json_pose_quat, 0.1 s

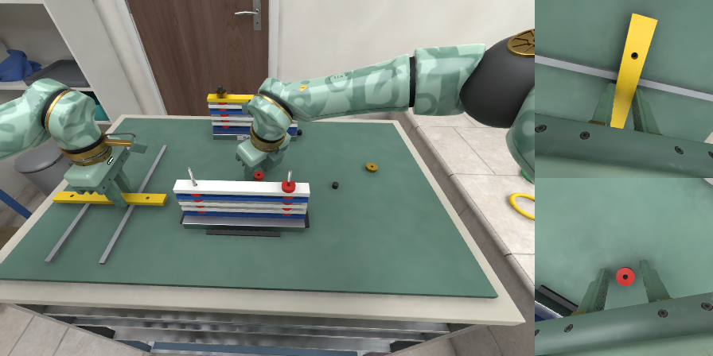R 574 -7 28, 23 17 -96, 63 -77 1, 44. L 511 287 34, 1 0 -100, -99 10 -1, 24. Base. Head -4 46. Camera 174 -5 426, 69 -5 -73, -7 -100 0
{"right": {"position": [0.574, -0.007, 0.028], "rotation": [0.042, -0.932, -0.333, -0.138], "gripper": 0.044}, "left": {"position": [0.511, 0.287, 0.034], "rotation": [0.003, -0.671, 0.742, -0.004], "gripper": 0.024}, "base": [0.000, 0.000, 0.000], "head": [-0.067, 0.811]}

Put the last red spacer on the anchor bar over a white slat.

{"right": {"gripper": 0.018}, "left": {"rotation": [0.004, -0.670, 0.742, -0.004], "gripper": 0.015}}
